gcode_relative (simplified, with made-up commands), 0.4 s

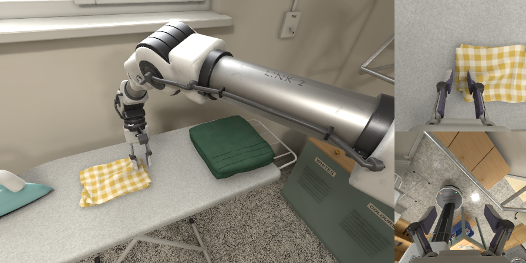R 562 -247 1331, 0 0 -100, 0 -100 0, 96. L 257 768 919, -27 -21 -94, -71 71 5, 31. Camera -125 451 1461, 72 24 -64, 35 -94 4

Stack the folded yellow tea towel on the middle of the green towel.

T1 G91 G1 X0.6 Y0.3 Z-0.2
T2 G91 G1 X-0.4 Y-1.6 Z-19.5
